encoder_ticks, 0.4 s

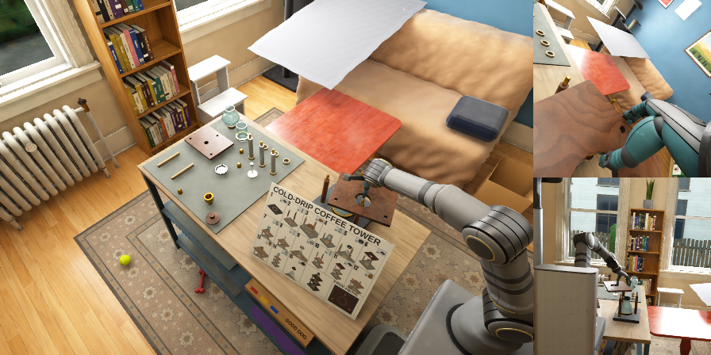R joints -23 26 -39 99 -23 44 75, 514 -162 246, 0 0 -100, 33 -95 0, 57, tips 13 5 105, 18 76 107, 3 75 105. Torso joints 586. Base. Camera 290 545 1063, 46 -47 -75, -72 -69 -1
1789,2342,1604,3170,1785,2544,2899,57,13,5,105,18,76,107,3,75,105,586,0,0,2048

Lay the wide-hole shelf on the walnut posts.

1870,2433,1623,3035,1853,2611,2883,42,12,29,102,18,67,108,3,60,103,586,0,0,2048
